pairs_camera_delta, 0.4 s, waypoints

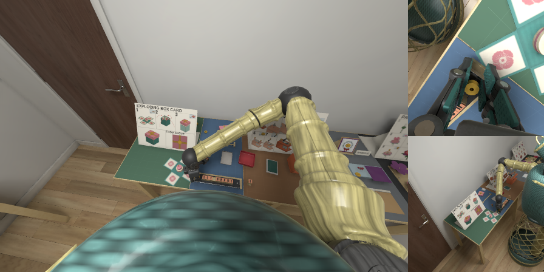R -58 242 803, 0 63 78, -24 -76 61, 22. Base. Camera 824, 0 -62 -78

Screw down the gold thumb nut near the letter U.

position x=+4 y=-13 z=+10 rotation rx=+0.5 ry=+32.2 rz=+40.3 grip=-6 | base forward=+0 left=+0 turn_left=+0.0
